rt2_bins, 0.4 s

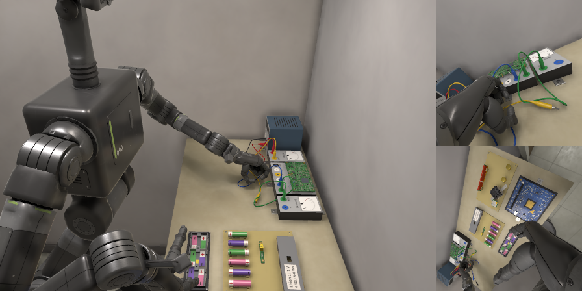R 301 -264 252, 19 94 -29, 23 -33 -92, 96, tips 15 -12 123, 21 106 124, 4 106 125, -13 107 122, -28 104 102. L 429 313 34, 32 -9 -94, -90 -34 -27, 9, tips 18 -30 107, 18 -64 108, 7 -44 74, -10 -40 66, -21 -39 60. Base. Camera 441 -748 835, -13 84 -52, 99 16 1

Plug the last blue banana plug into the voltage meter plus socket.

0 128 128 128 128 128 128 0 128 128 128 128 128 128 128 128 128 128 128 128 128 128 128 135 131 120 127 126 126 231 128 128 128 128 128 128 128 128 128 128 128 128 128 128 128 128 128 128
